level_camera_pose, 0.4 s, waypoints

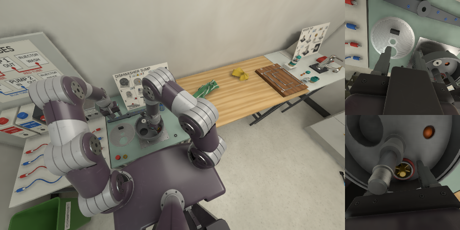R -109 757 333, -1 100 0, 27 0 96, 63. L -372 670 377, 0 100 -1, 90 0 44, 50. Base. Camera 1689, 0 86 50, 100 0 0
R473689333499600500527500596063 L407667344500600499590500544050 B500500500

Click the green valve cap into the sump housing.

R473689333499600500527500596060
